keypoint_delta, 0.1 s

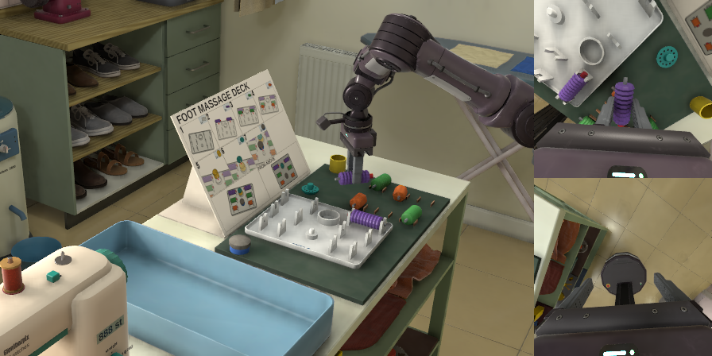R 759 761 1716, 0 100 0, 100 0 9, 110. L 248 799 1664, 4 100 -2, -20 3 98, 30. Base. Camera 897, 2 44 90, 100 -5 0

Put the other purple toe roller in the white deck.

R500500500500500501500501501 L438500487516500490490501504 B500500500
